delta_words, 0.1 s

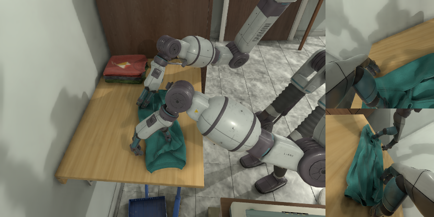R -125 689 739, -43 89 12, -32 -3 -95, 90, tips 22 4 153, 30 117 154, 5 111 154. L -88 679 465, 3 100 1, 94 -4 34, 94, tips 21 2 153, 30 -114 155, 6 -112 155. Base. Camera 1491, -5 72 69, 100 7 0

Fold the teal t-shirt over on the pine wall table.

R down 3 away 4 tipaway 1 tipright 1 open 3t500498500i501501500m500503500 L right 3 away 1 tipaway 0 open 1t500499500i500497500m500495499 B500500500
